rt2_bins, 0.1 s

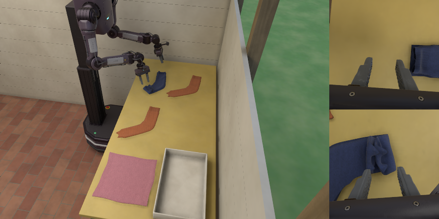R 407 -93 73, 25 -18 -95, -76 -64 -8, 45. L 494 233 88, 29 2 -96, 8 -100 0, 41. Base. Camera 787 -1697 1280, -10 73 -68, 99 16 3

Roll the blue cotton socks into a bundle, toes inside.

0 129 125 123 128 128 129 150 128 128 128 128 128 128 161 128 128 128
